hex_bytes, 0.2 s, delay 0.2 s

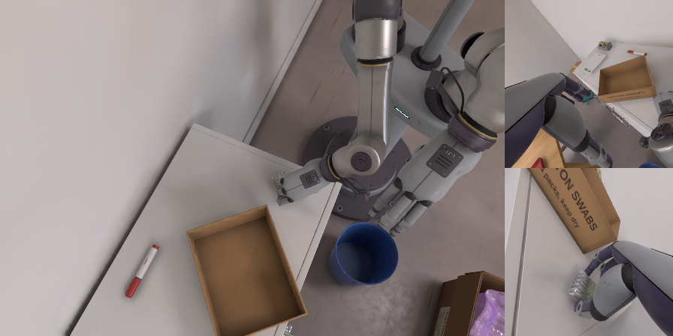R 86 958 338, -22 94 27, -88 -7 -46, 22, tips 17 19 137, 25 81 138, 5 35 96, -11 30 85. L 249 644 224, 0 100 0, 68 0 74, 106, tips 17 12 136, 28 -115 137, 5 -116 138, -18 -116 134. Camera 980, -1 92 39, 100 1 0

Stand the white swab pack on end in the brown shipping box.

8027DA7F773F6D26F2CC18008008007FF7F3801800800800800800800800800800800800800000800800800800800800800800800800800800
